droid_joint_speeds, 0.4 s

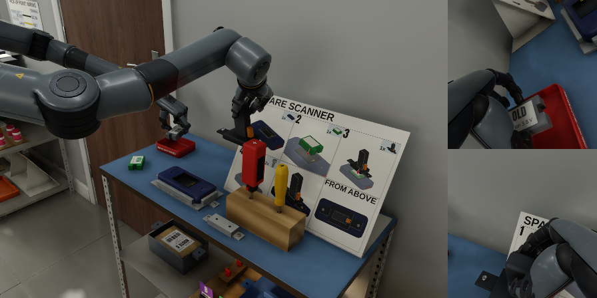R joints 63 39 -38 59 88 -64 2, 745 -150 254, -18 41 -90, 91 42 0, 22, tips 17 25 123, 25 63 125, 6 63 124, -14 43 56. L joints 46 53 -63 87 62 -35 -1, 662 190 65, 11 7 -99, -71 70 -3, 23, tips 16 -20 108, 26 -74 109, 6 -45 64, -14 -42 57. Torso joints 716. Base. Camera 347 -958 610, 35 82 -46, 92 -39 0

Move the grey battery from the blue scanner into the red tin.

[0.00, 0.00, 0.00, 0.00, 0.00, 0.00, 0.00, 0.92, 0.000, 0.000, 0.000, 0.000, 0.000, 0.000, 0.000, 0.000, 0.000, 0.000, 0.000, 0.000, -0.04, -0.12, -0.04, -0.14, -0.02, 0.07, -0.07, 0.91, 0.000, 0.000, 0.000, 0.000, 0.000, 0.000, 0.000, 0.000, 0.000, 0.000, 0.000, 0.000, 0.000, 0.000, 0.000, 0.000]
